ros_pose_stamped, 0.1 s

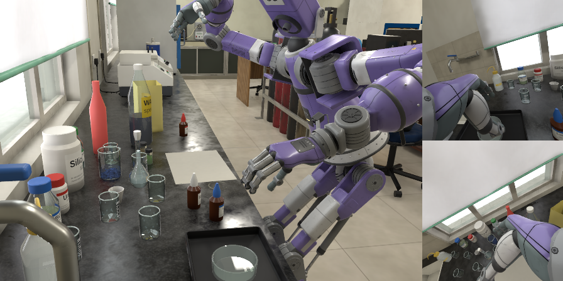R 459 -52 1266, 17 80 -57, 86 -41 -32, 96, tips 15 -12 123, 21 106 124, 4 106 125, -13 107 122. L 366 514 968, 48 -20 -85, -84 -39 -38, 62, tips 15 -8 124, 21 -85 125, 4 -85 125, -13 -86 122. Camera 590 1204 1302, -16 -93 -32, -99 16 2
right_pose: {position: {x: 0.4593, y: -0.0524, z: 1.2659}, orientation: {x: -0.785, y: -0.411, z: -0.297, w: 0.357}}
right_gripper: {position: 0.0960}
right_thumb: {thumb_x: 0.0149, thumb_y: -0.0120, thumb_z: 0.1231}
right_index: {index_x: 0.0211, index_y: 0.1056, index_z: 0.1242}
right_middle: {middle_x: 0.0039, middle_y: 0.1063, middle_z: 0.1253}
right_ring: {ring_x: -0.0126, ring_y: 0.1067, ring_z: 0.1216}
left_pose: {position: {x: 0.3664, y: 0.5142, z: 0.9682}, orientation: {x: -0.789, y: 0.550, z: -0.266, w: 0.058}}
left_gripper: {position: 0.0621}
left_thumb: {thumb_x: 0.0148, thumb_y: -0.0081, thumb_z: 0.1245}
left_index: {index_x: 0.0212, index_y: -0.0854, index_z: 0.1255}
left_middle: {middle_x: 0.0041, middle_y: -0.0851, middle_z: 0.1249}
left_ring: {ring_x: -0.0129, ring_y: -0.0857, ring_z: 0.1215}

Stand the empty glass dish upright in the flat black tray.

right_pose: {position: {x: 0.4594, y: -0.0520, z: 1.2659}, orientation: {x: -0.785, y: -0.411, z: -0.297, w: 0.357}}
left_pose: {position: {x: 0.3662, y: 0.5135, z: 0.9698}, orientation: {x: -0.788, y: 0.551, z: -0.268, w: 0.057}}
left_gripper: {position: 0.0624}
left_thumb: {thumb_x: 0.0149, thumb_y: -0.0080, thumb_z: 0.1245}
left_index: {index_x: 0.0212, index_y: -0.0852, index_z: 0.1254}
left_middle: {middle_x: 0.0042, middle_y: -0.0853, middle_z: 0.1250}
left_ring: {ring_x: -0.0128, ring_y: -0.0860, ring_z: 0.1215}
